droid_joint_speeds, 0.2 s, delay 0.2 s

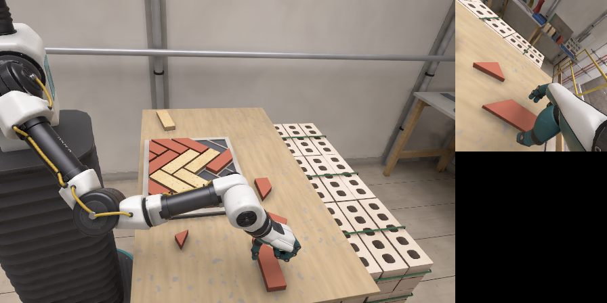R joints 28 41 73 36 -67 1, 536 -549 964, 0 -1 -100, 98 -22 0, 74, tips 15 2 125, 24 91 126, 6 91 126, -10 41 66, -21 39 60. Torso joints 424. Base. Camera 187 -932 1616, 37 74 -57, 92 -39 8

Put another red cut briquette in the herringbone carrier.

[-0.01, -0.09, -0.18, -0.05, 0.17, -0.08, 0.37, 0.001, 0.013, 0.000, 0.000, -0.017, 0.000, 0.000, -0.022, 0.000, 0.000, 0.000, 0.000, 0.000, 0.000, 0.000, 0.000, 0.000, 0.000, 0.00]
